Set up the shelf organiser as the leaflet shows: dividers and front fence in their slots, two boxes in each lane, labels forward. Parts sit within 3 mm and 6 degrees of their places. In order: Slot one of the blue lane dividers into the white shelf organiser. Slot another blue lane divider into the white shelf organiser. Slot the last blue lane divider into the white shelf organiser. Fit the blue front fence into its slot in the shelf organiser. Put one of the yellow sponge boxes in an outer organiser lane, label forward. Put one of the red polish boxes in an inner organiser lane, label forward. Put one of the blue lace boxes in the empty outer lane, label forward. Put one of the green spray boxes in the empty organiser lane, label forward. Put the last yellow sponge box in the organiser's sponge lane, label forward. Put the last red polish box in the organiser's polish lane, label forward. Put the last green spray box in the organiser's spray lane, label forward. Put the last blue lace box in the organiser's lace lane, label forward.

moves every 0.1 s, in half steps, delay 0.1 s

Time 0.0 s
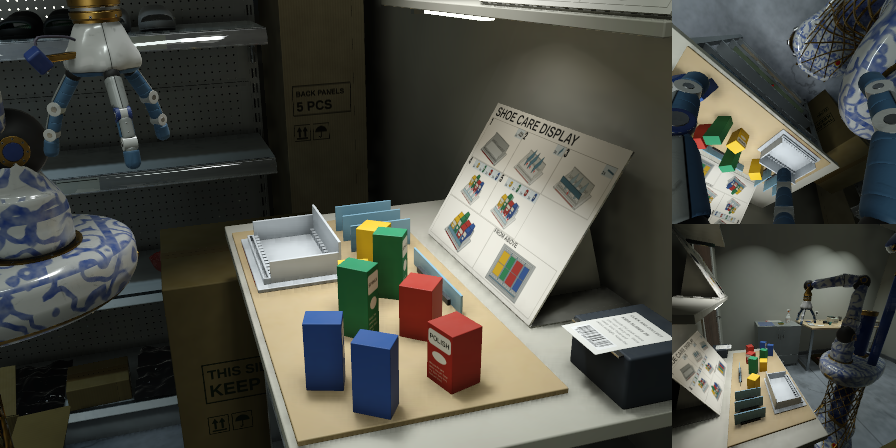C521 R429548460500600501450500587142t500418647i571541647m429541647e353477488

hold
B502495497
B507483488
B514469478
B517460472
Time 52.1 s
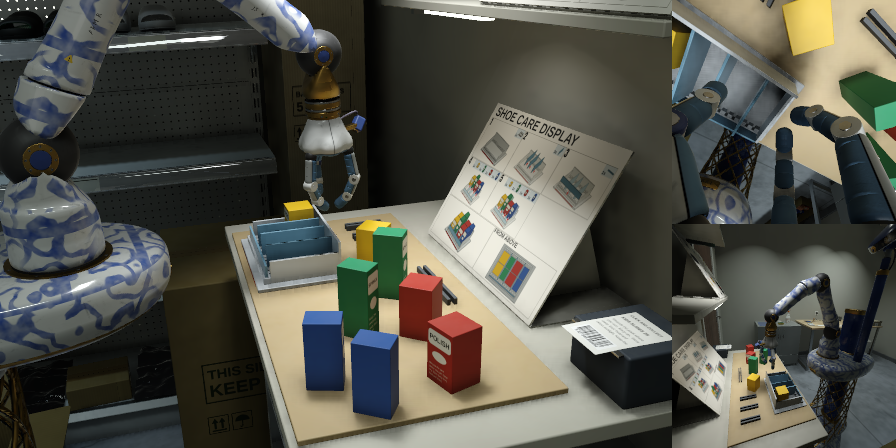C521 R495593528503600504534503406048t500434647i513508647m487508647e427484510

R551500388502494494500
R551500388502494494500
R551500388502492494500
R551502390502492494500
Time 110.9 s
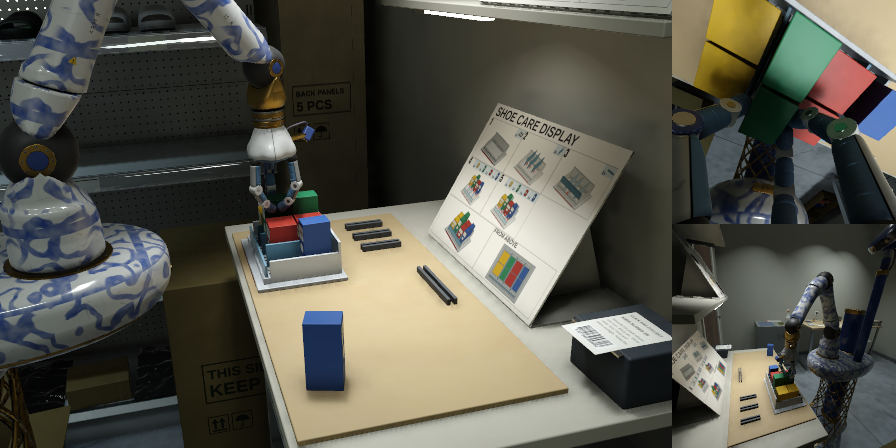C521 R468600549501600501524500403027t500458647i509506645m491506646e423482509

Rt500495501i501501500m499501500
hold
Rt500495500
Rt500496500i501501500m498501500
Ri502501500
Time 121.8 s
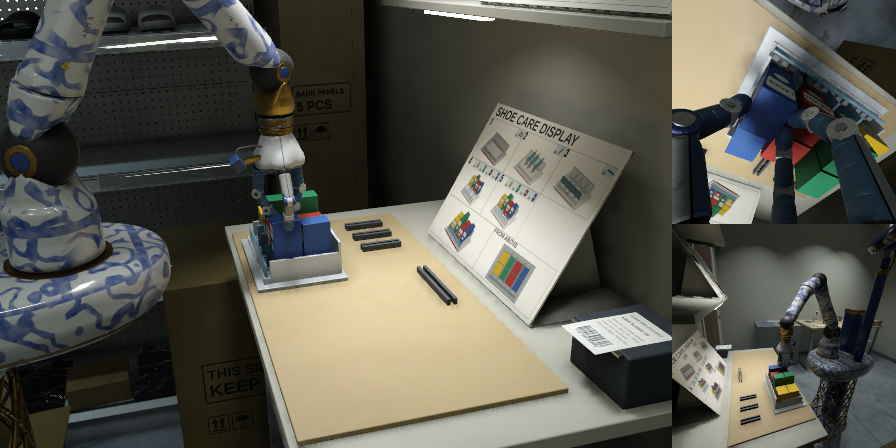C521 R472600533500600501472499596027t500458646i510506646m490506646e426481495

R500508500
hold
hold
hold
Rt500495501i501501500m499501500
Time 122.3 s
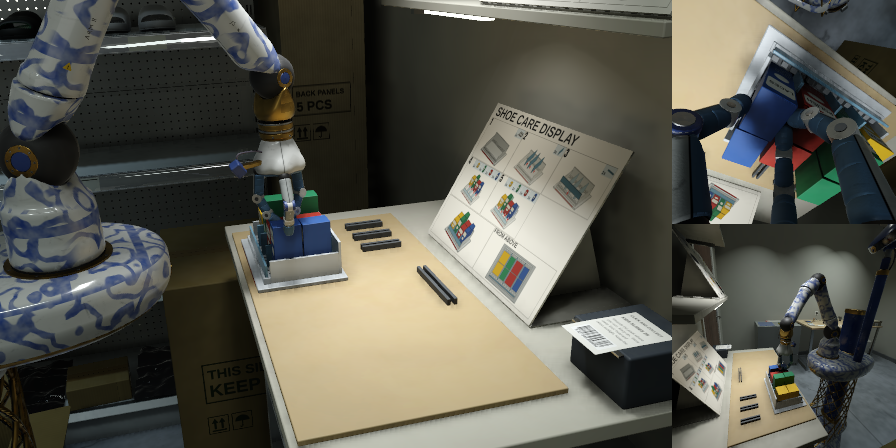C521 R472602533500600501472499596027t500458646i510506646m490506646e427482496

hold
Rt500495500
Ri502501500m499501500
Rt500498499m498501500
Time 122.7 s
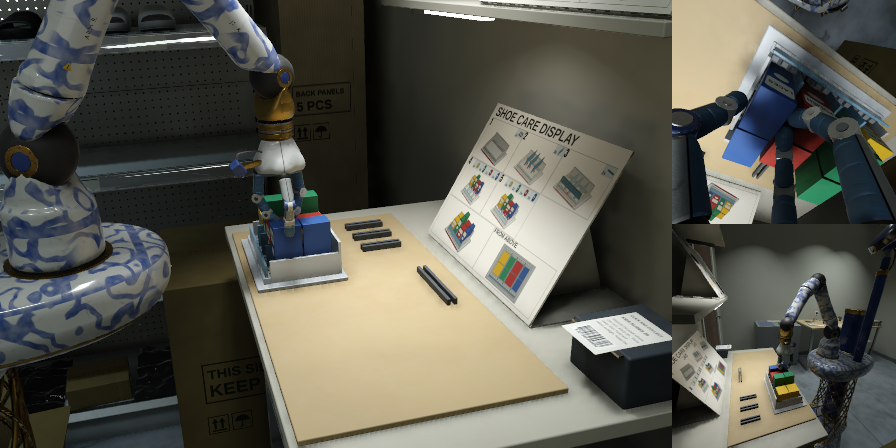C521 R472602533500600501472499596032t500452647i510507646m489506646e427482496

Ri502501500
Ri502500501m498501501
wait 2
R500494504
R498488506
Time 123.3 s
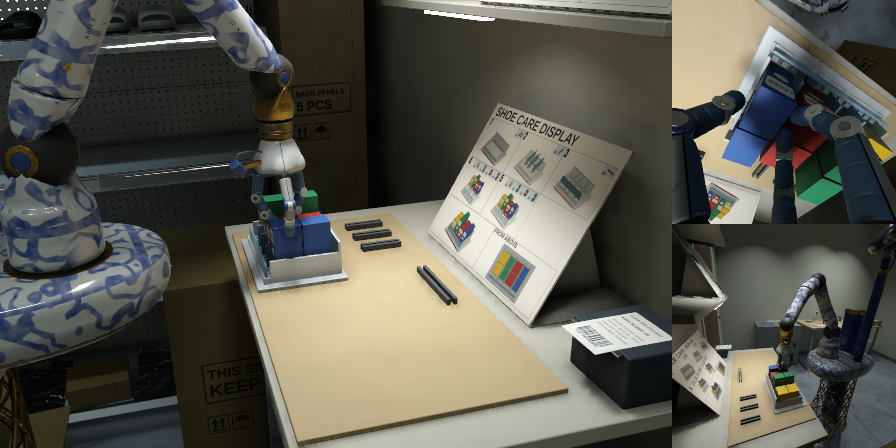C521 R472601533500600501472499596037t500451646i513507647m487508647e427482496

R498472506
R498456502
R498448500
R500450500
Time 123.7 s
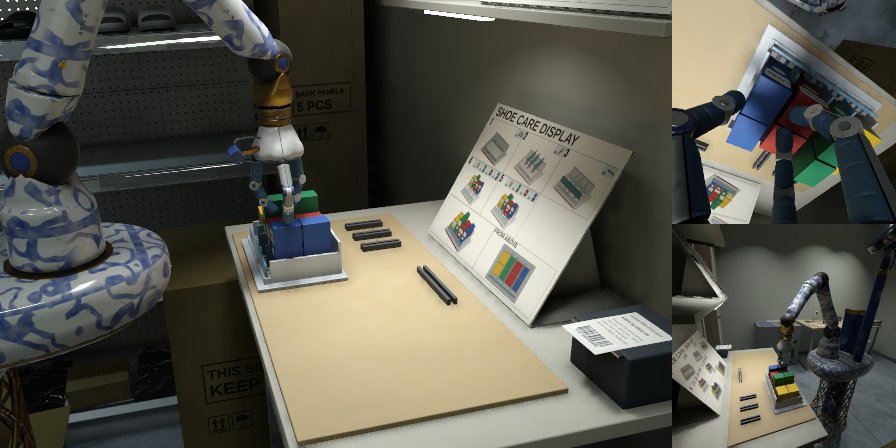C521 R472595534501600501472499596037t500451646i513507647m487508647e423480495

R502468500
hold
hold
hold
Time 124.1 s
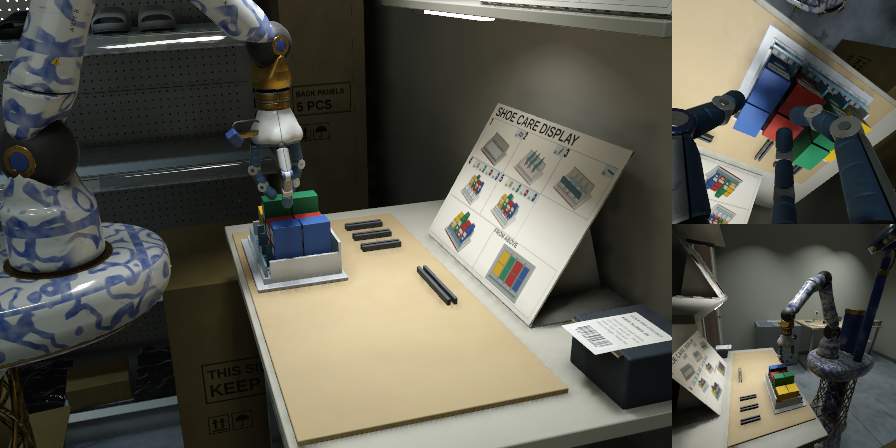C521 R472589534501600501472499596037t500451646i513507647m487508647e418478495

R488486496t500514500i514508500m486508500
R472468492t500509501i521513500m478512500
R446446486t500501500i524514499m476514499
R426432481t500490500i520512500m480512500
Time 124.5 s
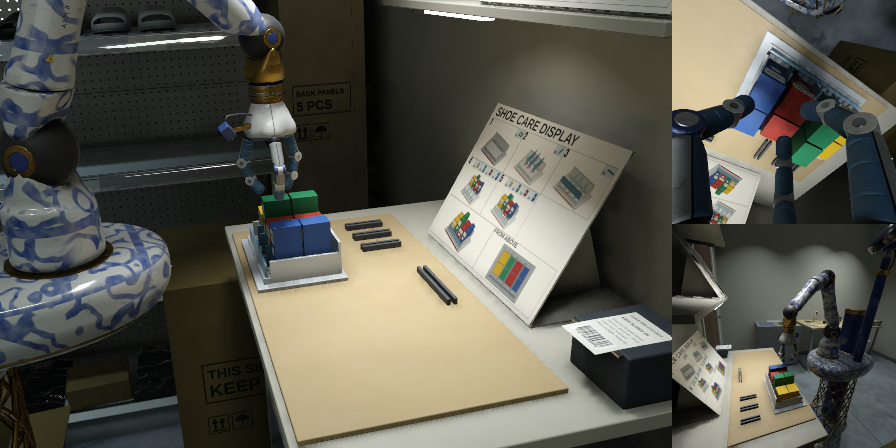C521 R468585533501600501472499596052t500460647i527516647m473516647e414476495

R414442479
R416462481i507504500m493504500
R438482484
R460494490
